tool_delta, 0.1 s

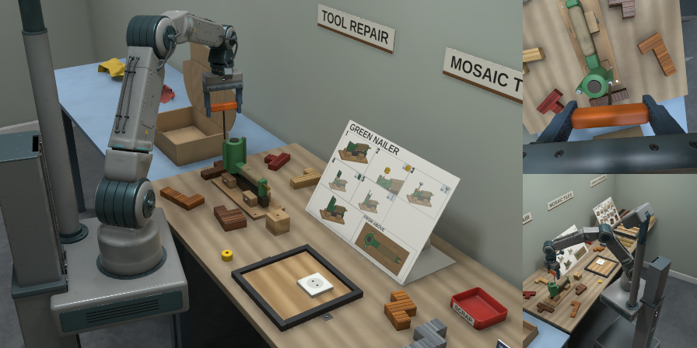R -112 711 1714, 1 100 -1, -94 0 -34, 83. Base. Camera 980, 0 48 88, 100 0 0

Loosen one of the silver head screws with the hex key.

R500500505500500521490
